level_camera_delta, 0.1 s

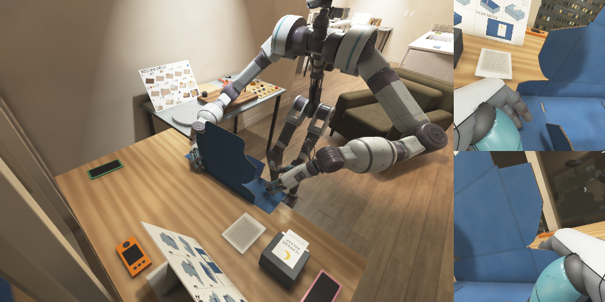R -69 738 821, 56 52 -64, -54 -35 -76, 66, tips 44 20 152, 30 108 154, 6 105 154. L 236 684 684, -41 69 60, 64 -25 73, 70, tips 22 -13 153, 30 -104 155, 6 -103 155. Base. Camera 751, 2 62 79, 100 -4 0

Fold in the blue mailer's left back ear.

R504518497499501504510t478488501i500497500m500500500 L501506448500500500499t500500500i500501500m500500500 B500500500
